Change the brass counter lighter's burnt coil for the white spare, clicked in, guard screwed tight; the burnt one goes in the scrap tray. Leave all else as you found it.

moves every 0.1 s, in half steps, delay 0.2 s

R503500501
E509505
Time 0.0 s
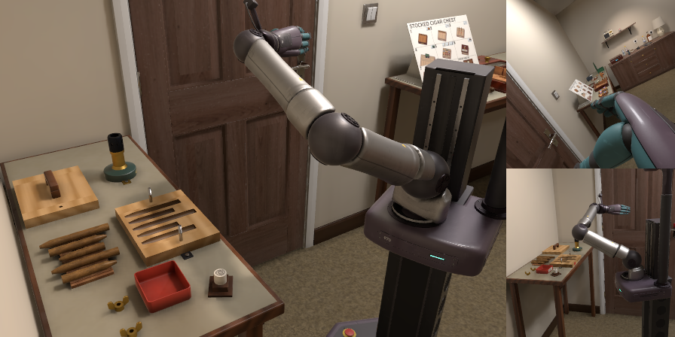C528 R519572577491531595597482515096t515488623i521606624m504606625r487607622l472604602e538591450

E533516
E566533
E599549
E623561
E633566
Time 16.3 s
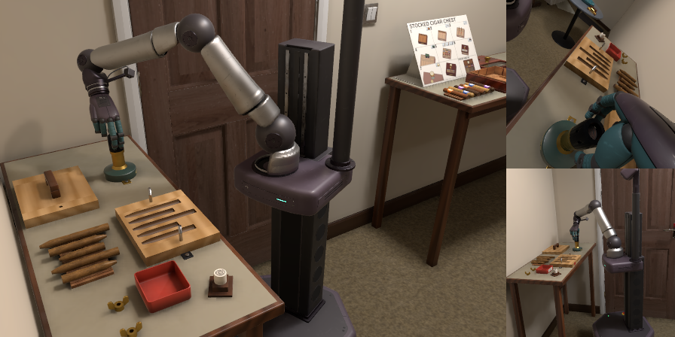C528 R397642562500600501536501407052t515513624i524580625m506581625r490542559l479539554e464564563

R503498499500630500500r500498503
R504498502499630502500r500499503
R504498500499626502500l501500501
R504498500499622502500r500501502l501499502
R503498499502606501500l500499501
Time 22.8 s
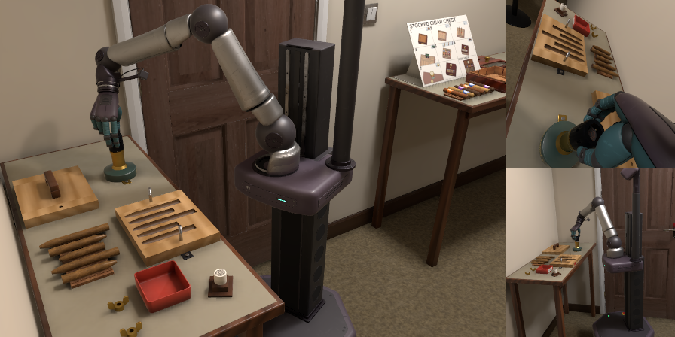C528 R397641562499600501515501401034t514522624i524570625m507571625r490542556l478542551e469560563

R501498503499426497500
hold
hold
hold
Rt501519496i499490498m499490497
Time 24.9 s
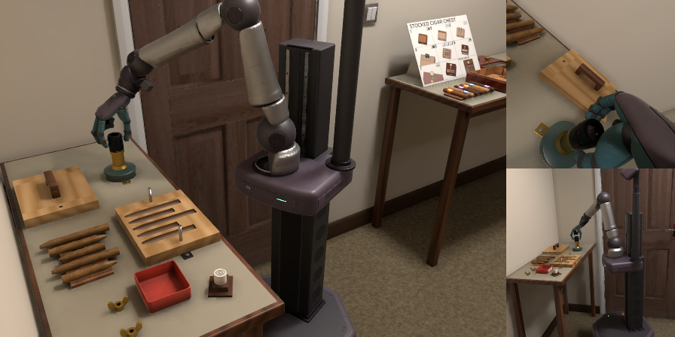C528 R397641562501600500413501450049t515515624i524579625m507579626r490540565l478540558e494550555

R498498499502568501500l501499501
R498498499499566502500
R499500497499566502500
R500500500500566500500e498506447
R500500500500570500500
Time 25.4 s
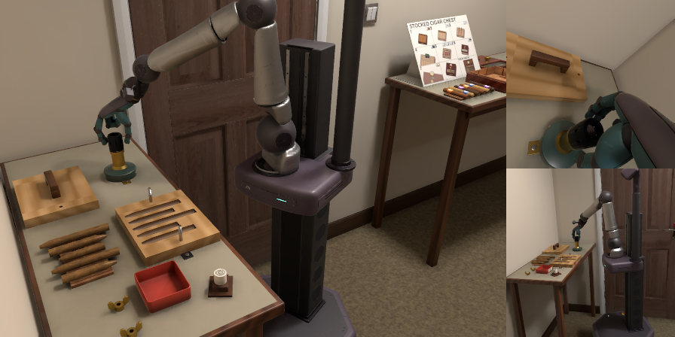C528 R398641562501600500400501509049t515515624i524579625m507578626r490540566l479539560e502548550

R500498500500586500500
R500498500502602501500
R500496500503618499500
R500498500503626499500
R500500500500630500500
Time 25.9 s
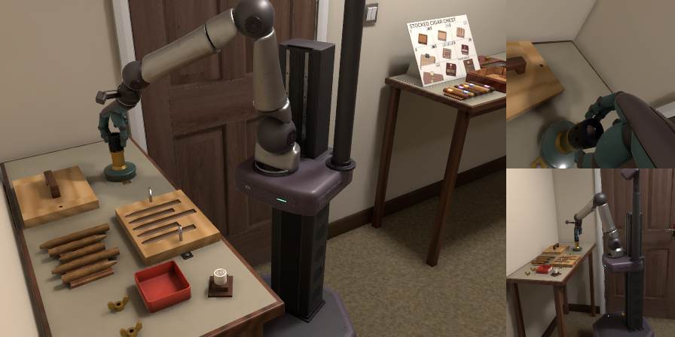C528 R398641562500600499425501566049t515515624i524579625m507578626r490540566l479539560e499552533

R500502500500630500500
R500502500498630499500
R500504500498630499500
R500506500496630498500
R502506501496628498500
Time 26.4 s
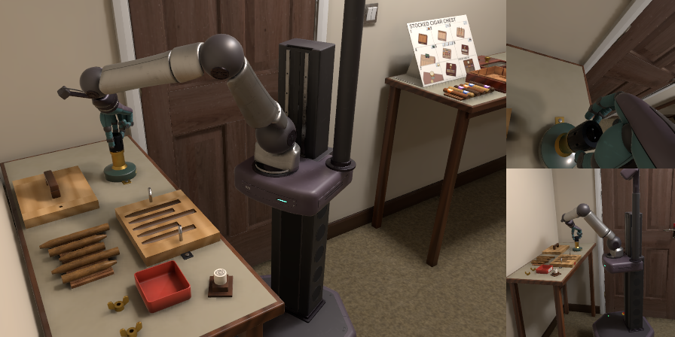C528 R397640562499600501515499599049t515515624i524579625m507578626r490540566l479539560e479570509

R502504501496594498500
R502502501496550498500
hold
hold
hold
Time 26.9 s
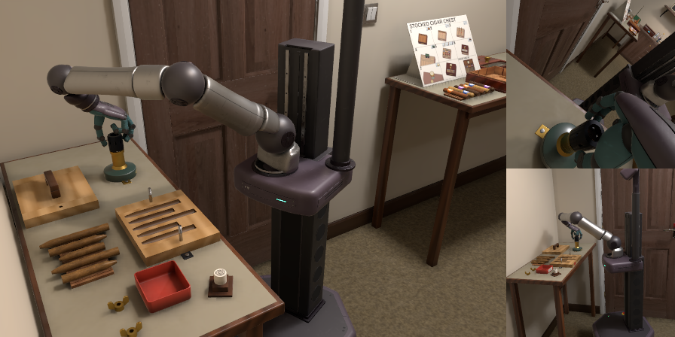C528 R397641562500600501582500557049t515515624i524579625m507578626r490540566l479539560e459584512

hold
hold
hold
R503500499
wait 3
Rt500504500i500496500m500496500
Rt500505500i500495500m500494500
R502500501500498500500i500495500
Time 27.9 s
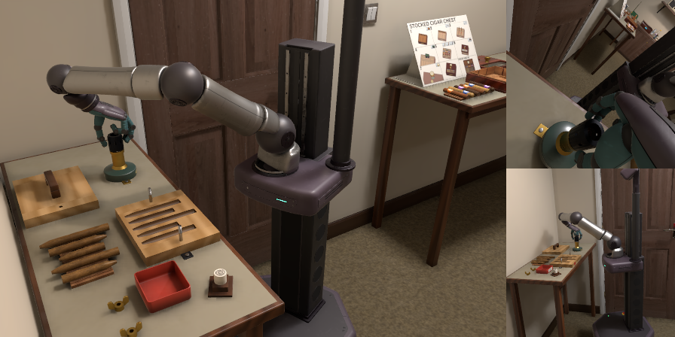C528 R397641562500600500583500555049t515515624i524579625m507578626r490540566l479539560e458584513

Rt500504500i500495500m500494500
R502498501500494500500t500504500i500495500m500494500
R502498501500492500500t500499500i500495500m500500499
R502498501500480500500t500504499i499498499m500497498
R502500501500464500500t500513498i499494499m500493498r500500497l500500498
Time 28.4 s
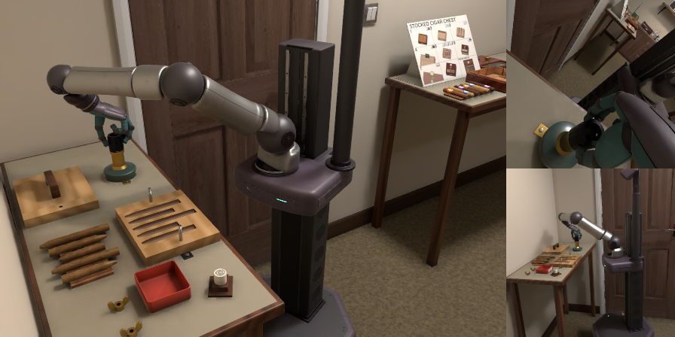C528 R397641562500600500582500557037t515520624i524572626m507572626r490540566l479539560e458584513

R502498501499432502500t501521496i498491498m499489497
R502498501499400502500t501515497i499493498m500492498r500500497l501500497
R502498501500380500500t501515497i499492498m500491497r500500497
R502498501502374501500t501517496i499491498m500490497r500500497l501501497
R502498501502374501500t501519495i499490498r500500497
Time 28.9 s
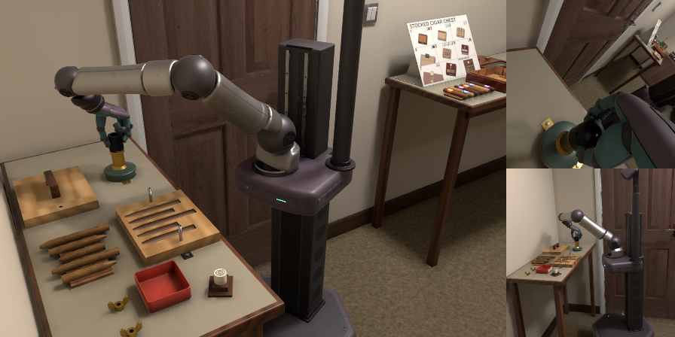C528 R397641562500600499554501584035t515521624i523571625m506572625r490540563l479539558e468577509

R502498501502374501500t501520495m500489497r500500497l500500498
R502498501502372501500l500500498
R502498501500374500500t500520495r500501497l500500498
R502498501499384502500
R502500501499396502500l500501498
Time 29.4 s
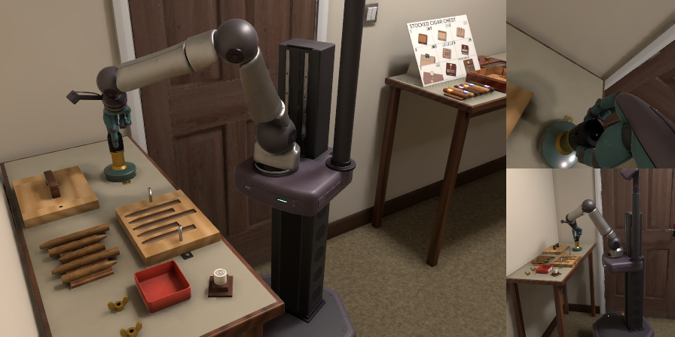C528 R397641562501600500458500591035t516521624i524571625m506571625r490540559l479539554e492559519

R503500499499406502500
R502498501499418502500r499501499
R502498501499428502500
R504498502499432502500r499501499l500501500
R504498502500432500500
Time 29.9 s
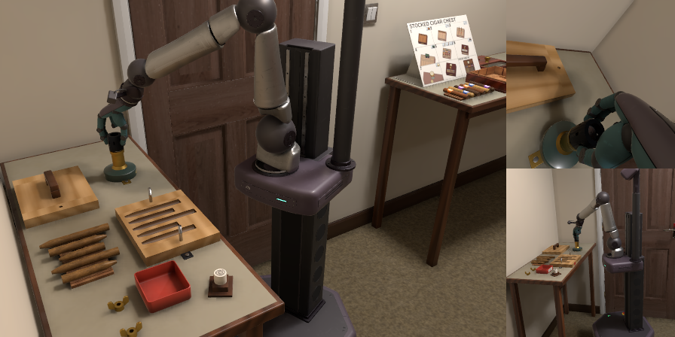C528 R397641562501600500405501532035t515522624i524571625m506572626r490541557l479541551e502549545

R502498501500430500500
R502498501500428500500
R502498501499424502500
R502498501497408501500
R502498501498390499500
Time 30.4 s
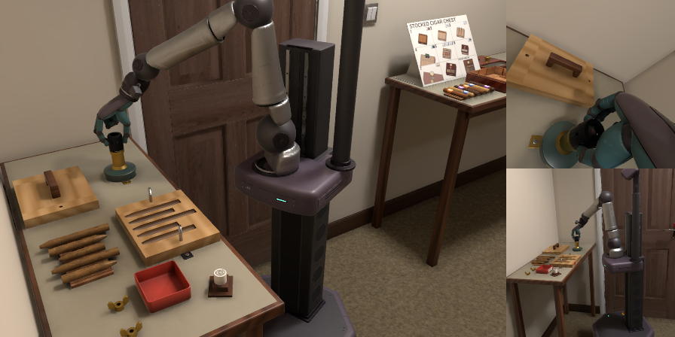C528 R397641562501600501402501478035t515522624i524571625m506572626r490542556l478542551e499548553

R502498501498378499500
R502498501498372499500
R502498501497372501500
R502498501498372499500
R502498501500374500500
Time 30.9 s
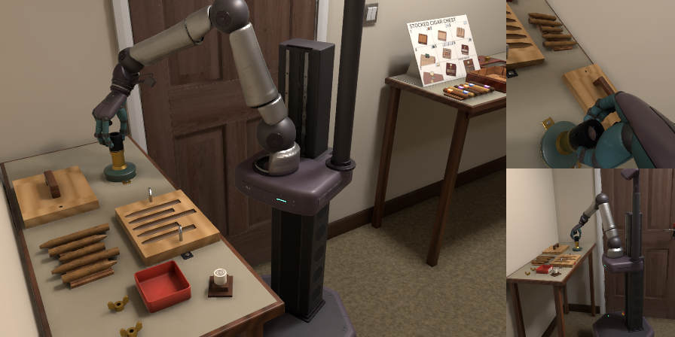C528 R397641562500600501452501412035t514521624i524571625m506571626r490542556l478542551e482553559

R502498501500374500500
R502498501500374500500
R502498501501380498500
R502498501501418498500
R502498501501460498500
